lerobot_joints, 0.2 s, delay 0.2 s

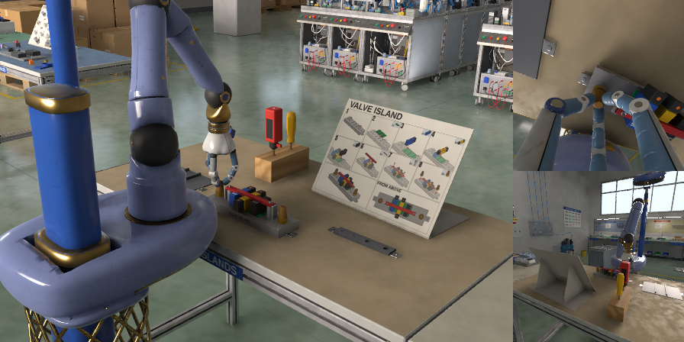R joints -63 22 -47 136 31 32 86, 351 110 73, 0 1 -100, -8 -100 -1, 13, tips 0 -14 145, 13 8 146, -12 7 146. Torso joints 577. Base. Camera -696 -1105 716, 65 67 -36, 71 -70 0
{"j1.pos": -63.1, "j2.pos": 21.6, "j3.pos": -47.1, "j4.pos": 136.3, "j5.pos": 30.9, "j6.pos": 32.3, "j7.pos": 85.7, "grip.pos": 9, "thumb_x.pos": 0.0, "thumb_y.pos": -13.7, "thumb_z.pos": 145.3, "index_x.pos": 12.6, "index_y.pos": 7.6, "index_z.pos": 145.7, "middle_x.pos": -12.3, "middle_y.pos": 7.4, "middle_z.pos": 145.6, "t1.pos": 576.9, "forward.pos": 0.0, "left.pos": 0.0, "turn_left.pos": 0.0}

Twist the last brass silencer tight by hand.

{"j1.pos": -67.6, "j2.pos": 23.3, "j3.pos": -52.1, "j4.pos": 136.4, "j5.pos": 35.2, "j6.pos": 33.6, "j7.pos": 104.0, "grip.pos": 0, "thumb_x.pos": 0.0, "thumb_y.pos": -1.6, "thumb_z.pos": 139.0, "index_x.pos": -4.6, "index_y.pos": -1.4, "index_z.pos": 135.5, "middle_x.pos": 3.6, "middle_y.pos": -4.0, "middle_z.pos": 134.7, "t1.pos": 577.0, "forward.pos": 0.0, "left.pos": 0.0, "turn_left.pos": 0.0}
